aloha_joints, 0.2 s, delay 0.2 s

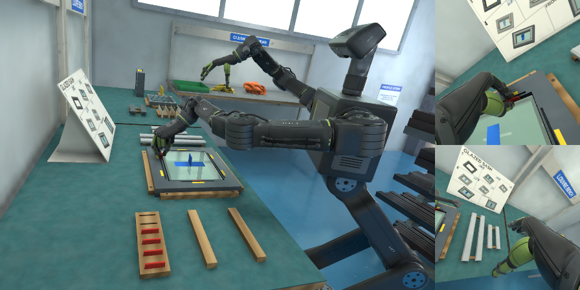R joints 109 67 -76 110 -104 82 -137, 497 -306 293, 17 0 -99, 99 0 17, 96, tips 15 -12 123, 21 106 124, 4 106 125, -13 107 122, -28 104 102. L joints 81 0 -84 60 38 -91 91, 630 2 45, 7 2 -100, -85 -53 -7, 3, tips 15 -36 124, 23 -53 126, 7 -56 125, -10 -43 56, -22 -42 51. Torso joints 327. Base. Camera 378 952 454, 5 -94 -34, -98 -10 14
[1.409, 0.000, -1.468, 1.048, 0.663, -1.580, 1.597, 0.03, 0.015, -0.036, 0.124, 0.023, -0.053, 0.126, 0.007, -0.056, 0.125, -0.010, -0.043, 0.056, -0.022, -0.042, 0.051, 1.901, 1.166, -1.331, 1.923, -1.817, 1.439, -2.393, 1.00, 0.015, -0.012, 0.123, 0.021, 0.106, 0.124, 0.004, 0.106, 0.125, -0.013, 0.107, 0.122, -0.028, 0.104, 0.102, 0.327, 0.000, 0.000, 0.000]

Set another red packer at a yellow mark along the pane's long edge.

[1.424, 0.003, -1.456, 1.056, 0.670, -1.596, 1.586, 0.18, 0.015, -0.031, 0.124, 0.024, -0.062, 0.125, 0.007, -0.063, 0.125, -0.010, -0.042, 0.060, -0.022, -0.040, 0.055, 1.901, 1.166, -1.331, 1.924, -1.817, 1.439, -2.393, 1.00, 0.015, -0.012, 0.123, 0.021, 0.106, 0.124, 0.004, 0.106, 0.125, -0.013, 0.107, 0.122, -0.028, 0.104, 0.102, 0.327, 0.000, 0.000, 0.000]
